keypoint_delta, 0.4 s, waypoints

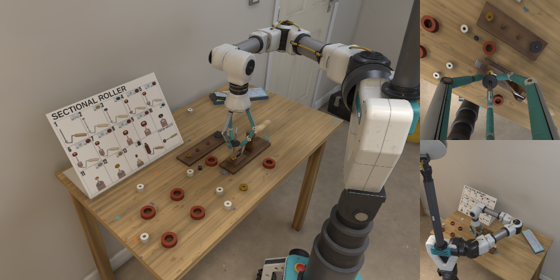R 93 666 888, 0 100 0, 68 0 74, 35, tips 0 -24 200, 21 12 199, -20 12 199. Base. Camera 1555, 0 59 80, 100 -1 0

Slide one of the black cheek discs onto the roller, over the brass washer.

R499558500510499511490499489t500503499i495498498m505498499 B500500500
